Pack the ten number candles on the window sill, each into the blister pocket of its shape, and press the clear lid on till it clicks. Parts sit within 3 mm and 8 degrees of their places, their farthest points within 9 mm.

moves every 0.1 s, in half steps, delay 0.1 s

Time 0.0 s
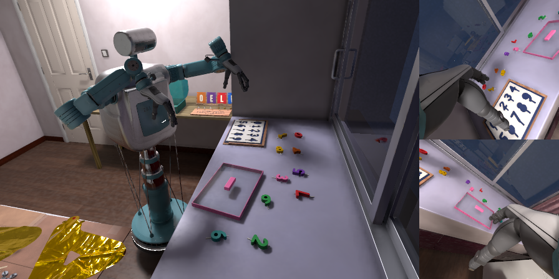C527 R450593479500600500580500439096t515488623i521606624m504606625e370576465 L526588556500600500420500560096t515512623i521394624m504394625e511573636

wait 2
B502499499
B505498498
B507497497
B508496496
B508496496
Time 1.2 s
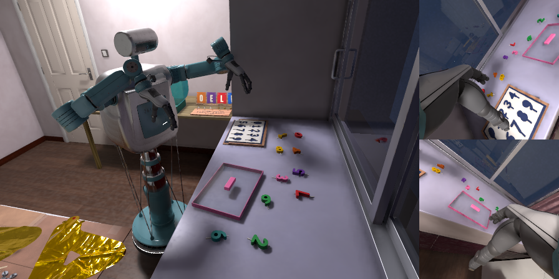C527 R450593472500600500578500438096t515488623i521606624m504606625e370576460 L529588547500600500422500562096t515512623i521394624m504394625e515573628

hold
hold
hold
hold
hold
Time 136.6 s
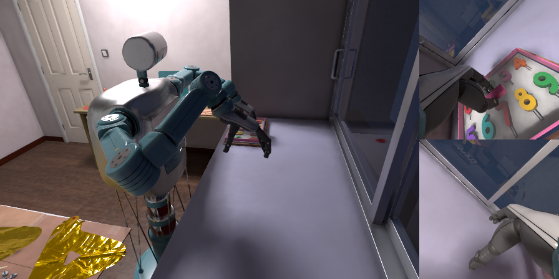C527 R522593410500600500597500475096t515488623i521606624m504606625e454576367 L542642563501600498404501528016t515469624i520438625m504438625e468582623

hold
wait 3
L499500501
L499502501501500501500
L500504500
L500506500
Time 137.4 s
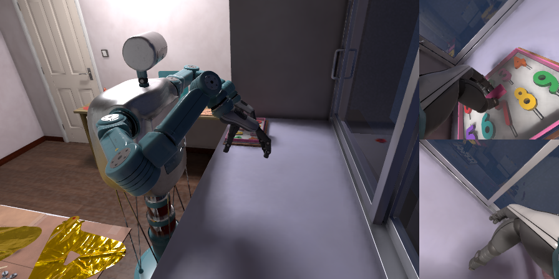C527 R522593410500600500597500475096t515488623i521606624m504606625e454576367 L542642563501600498404501528016t515469624i520438625m504438625e469582623

L500506500
L500506500
hold
hold
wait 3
L500506500
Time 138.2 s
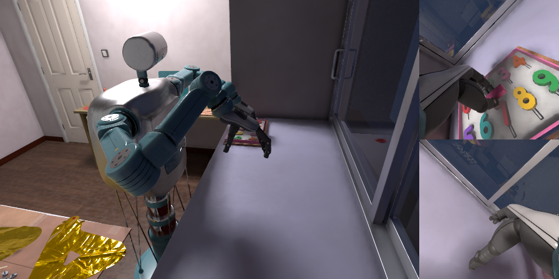C527 R522593410500600500597500475096t515488623i521606624m504606625e454576367 L542643563501600498404501528016t515469624i520438625m504438625e469582623

L500512500
L499516501
L499520501
L499522501
L499524501
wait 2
L499516501
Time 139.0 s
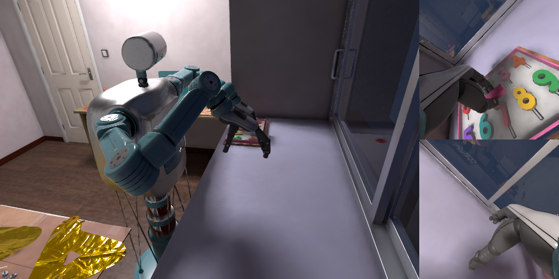C527 R522593410500600500597500475096t515488623i521606624m504606625e454576367 L542644563502600498404502528016t515469624i520438625m504438625e469582623

L499510501
L499504501
L499498501
L499496501
L500494500
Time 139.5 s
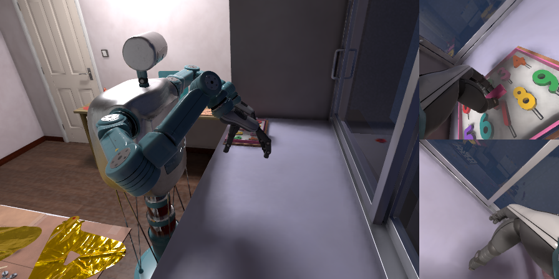C527 R522593410500600500597500475096t515488623i521606624m504606625e454576367 L542643563501600499404501528016t515469624i520438625m504438625e469582623

hold
hold
hold
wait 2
L500510500
L500520500
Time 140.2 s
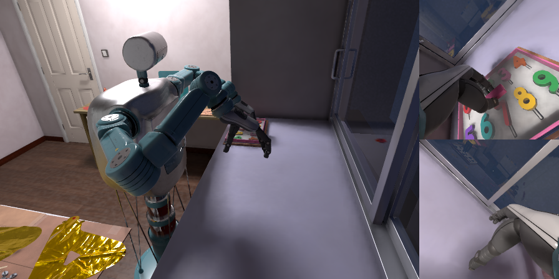C527 R522593410500600500597500475096t515488623i521606624m504606625e454576367 L542643563501600498404501528016t515469624i520438625m504438625e469582623

L500522500
L499526501
L499528501
L499532501
hold
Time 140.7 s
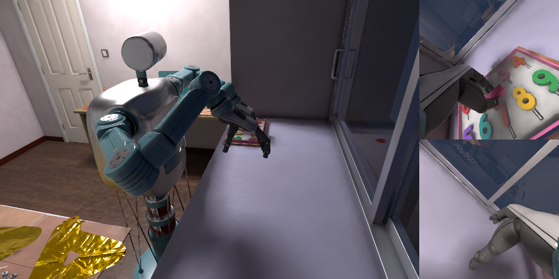C527 R522593410500600500597500475096t515488623i521606624m504606625e454576367 L542644563502600498404502528016t515469624i520438625m504438625e469582623

L499528501
L499520501
L499510501
L499502501
L499496501
L500494500
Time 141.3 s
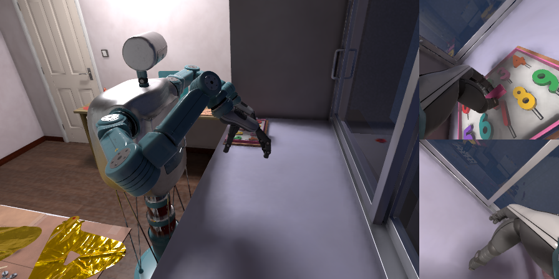C527 R522593410500600500597500475096t515488623i521606624m504606625e454576367 L542644563501600498404501528016t515469624i520438625m504438625e469582623

L500492500
hold
hold
hold
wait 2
L500502500
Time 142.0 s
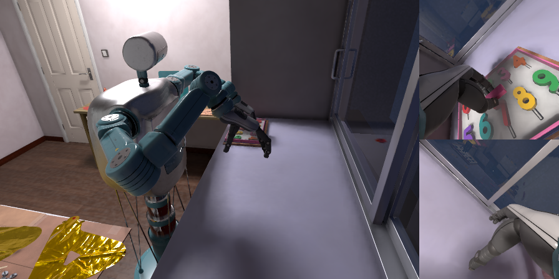C527 R522593410500600500597500475096t515488623i521606624m504606625e454576367 L542643563501600499404501528016t515469624i520438626m504438625e469582623

L500504500t502477492i500516494m501508497
L500504500t501492498i500506498m500503499
Lt500501500i500499500m500499500
Lt500501500i500498500
Lt500501500i500498500m500498500
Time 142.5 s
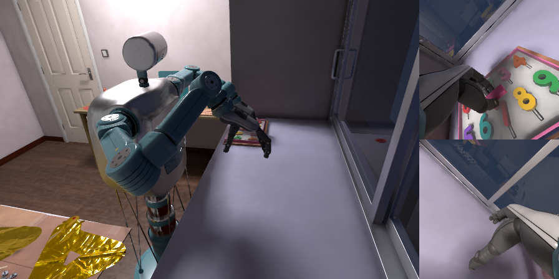C527 R522593410500600500597500475096t515488623i521606624m504606625e454576367 L542644563501600498404501528019t515471624i520437626m504437626e469582623

Lt500501500i500498500m500498500
Lt500502500i500497500m500497500
Lt500502499
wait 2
L500498500t500503501i500497500m500497500
L500490500t500508501i500492500m500492500
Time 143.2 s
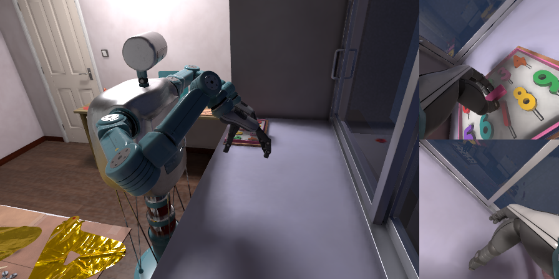C527 R522593410500600500597500475096t515488623i521606624m504606625e454576367 L542644563501600499404501528026t515474623i520433626m504433626e469582623

L500476500t500510501i501489500m500489500
L500458500
L500442500
L500428500
L500424500501500501500
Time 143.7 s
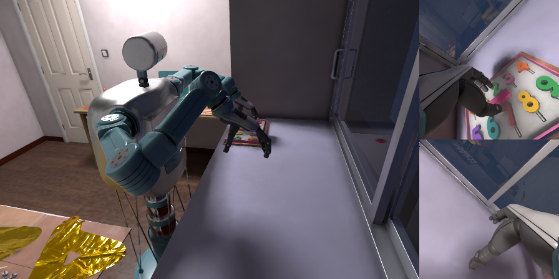C527 R522593410500600500597500475096t515488623i521606624m504606625e454576367 L542635563501600499404501528047t515484625i521422626m504422626e467581623

L500432500
L501444499
L501462499501502501500
L500478500
L500490500
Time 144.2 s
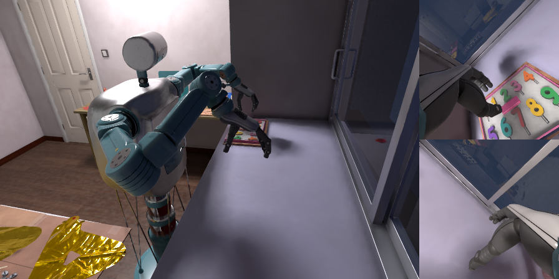C527 R522593410500600500597500475096t515488623i521606624m504606625e454576367 L542619563500600500404500528048t515484625i521422626m504422626e469580623

L500496500
hold
hold
hold
hold
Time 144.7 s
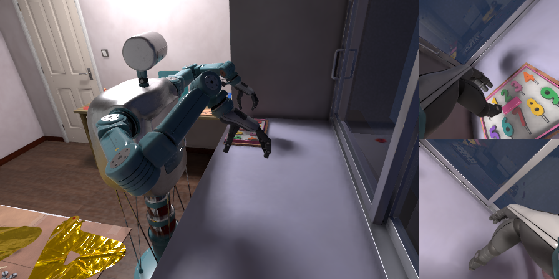C527 R522593410500600500597500475096t515488623i521606624m504606625e454576367 L542617563500600500404500528048t515484625i521422626m504422626e469580623

hold
hold
hold
hold
hold
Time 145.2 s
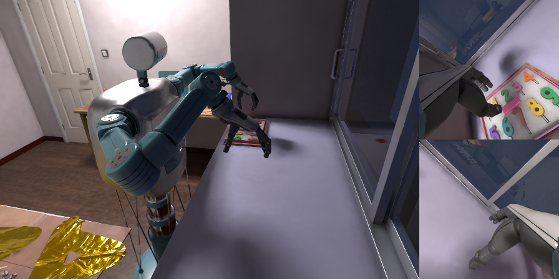C527 R522593410500600500597500475096t515488623i521606624m504606625e454576367 L542617563500600500404500528048t515484625i521422626m504422626e469580623

done
